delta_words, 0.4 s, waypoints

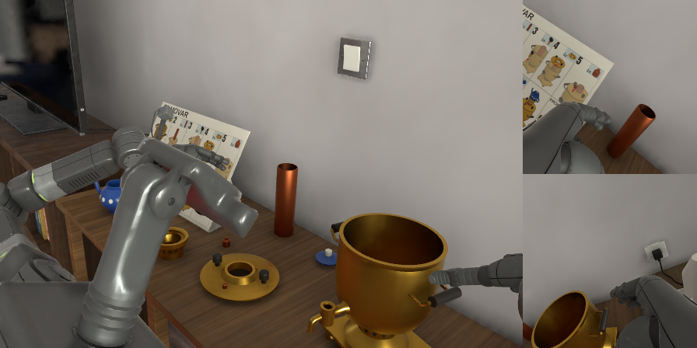R 266 306 453, -36 48 80, 92 7 38, 96, tips 15 -12 123, 21 106 124, 4 106 125, -13 107 122, -28 104 102. L -83 422 1008, 87 48 -4, -2 -5 -100, 96, tips 15 10 124, 24 -104 125, 6 -104 125, -10 -40 66, -22 -39 59. Camera 652, 1 39 92, 100 -4 0

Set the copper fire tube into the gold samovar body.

R right 0 tipaway 0 L right 105 down 16 away 103 tipaway 2 ccw 2 tipleft 5t500500500i500500500r500500500l500500500
